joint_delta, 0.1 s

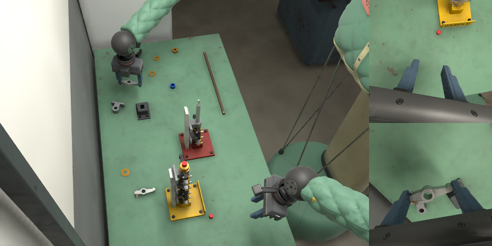R joints 65 41 -84 80 73 -76 -29, 869 -292 850, 0 0 -100, -93 36 0, 73. L joints 99 74 -134 133 43 -47 -123, 564 349 940, 39 -15 -91, -35 -94 0, 40. Torso joints 820. Base. Camera 856 728 1981, -12 -56 -82, -98 20 0

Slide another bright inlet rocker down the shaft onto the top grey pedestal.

R521495490560501475418492 L499499500500499500501500 B500500500
